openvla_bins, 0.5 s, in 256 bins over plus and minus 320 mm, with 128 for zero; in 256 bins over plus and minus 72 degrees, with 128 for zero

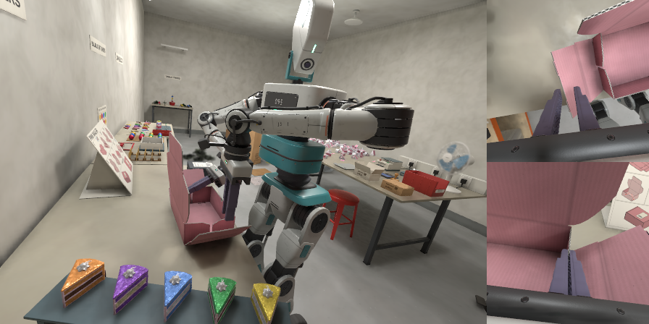R -241 127 953, -84 47 -26, -44 -32 84, 2. L -43 142 619, -14 93 33, -30 -36 88, 24. Base. Camera 1236, 13 -95 -29

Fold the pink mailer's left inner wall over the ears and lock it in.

128 128 128 128 128 128 0 128 129 123 129 118 125 48 128 128 128
